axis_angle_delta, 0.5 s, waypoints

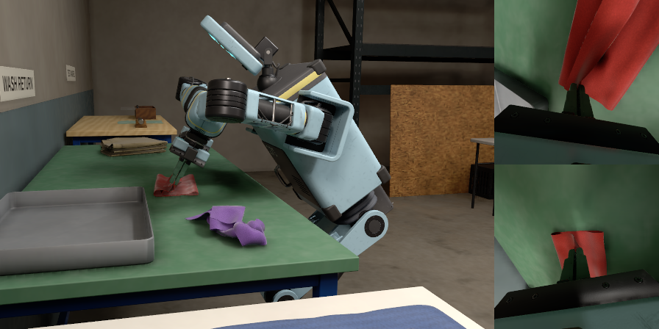R 421 -112 56, 47 0 -88, -88 0 -47, 2. L 469 113 45, 47 0 -88, -88 0 -47, 2. Base. Camera 581 1567 339, -22 -96 -17, -97 22 1

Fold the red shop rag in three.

right position: -1.0 0.0 -2.3; rotation: 0.18 -0.98 0.02 2.1; gripper: 0.2
left position: -0.7 0.0 -1.4; rotation: -0.13 -0.99 0.04 1.9; gripper: 0.2
base: 0.0 0.0 0.0
